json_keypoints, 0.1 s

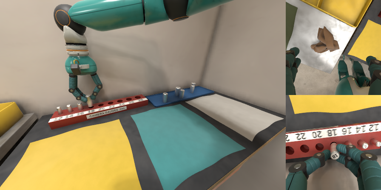R 551 -159 917, 3 1 -100, 40 92 2, 9, tips 0 -13 145, 12 14 147, -12 11 147. L 425 225 1142, 0 0 -100, 0 -100 0, 126, tips 0 75 145, 12 -74 147, -12 -74 147. Base. Head -46 25. Camera 172 -66 1077, 63 -65 -42, -72 -70 0
{"right": {"points": [547.4, -160.4, 1036.7, 544.9, -171.6, 916.4, 556.3, -145.5, 917.1], "thumb": [0.0, -13.2, 145.3], "index": [11.5, 13.6, 146.7], "middle": [-11.5, 11.3, 146.5]}, "left": {"points": [426.0, 225.0, 1262.1, 425.4, 151.5, 1142.4, 425.4, 297.6, 1141.9], "thumb": [0.0, 75.1, 145.4], "index": [11.5, -74.0, 146.6], "middle": [-11.5, -74.0, 146.6]}, "base": [0.0, 0.0, 0.000], "head": [-0.801, 0.435]}

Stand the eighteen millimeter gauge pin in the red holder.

{"right": {"points": [547.3, -160.2, 1032.7, 546.6, -167.8, 912.5, 554.6, -149.5, 913.0], "thumb": [0.0, -7.9, 143.4], "index": [11.5, 8.5, 144.6], "middle": [-11.5, 8.1, 145.4]}, "left": {"points": [425.9, 224.9, 1262.2, 425.3, 151.4, 1142.5, 425.3, 297.5, 1141.9]}, "base": [-0.2, 0.1, 0.000]}
